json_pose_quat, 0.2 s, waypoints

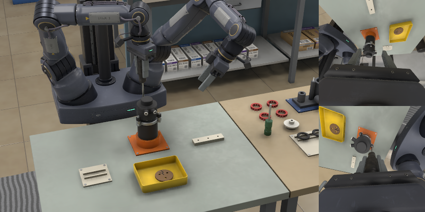R 364 66 282, 0 0 -100, -93 -37 0, 29. L 486 250 269, -19 -54 -82, 94 -34 0, 61. Base. Camera 1968 -352 1146, -82 24 -52, 30 95 -2
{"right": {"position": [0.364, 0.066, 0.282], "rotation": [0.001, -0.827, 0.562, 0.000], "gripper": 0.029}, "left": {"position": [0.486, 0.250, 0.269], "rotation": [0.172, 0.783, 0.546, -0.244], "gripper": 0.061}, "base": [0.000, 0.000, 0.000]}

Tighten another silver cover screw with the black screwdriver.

{"right": {"position": [0.364, 0.066, 0.278], "rotation": [0.004, -0.759, 0.651, -0.002], "gripper": 0.019}, "left": {"rotation": [0.171, 0.779, 0.552, -0.244]}}
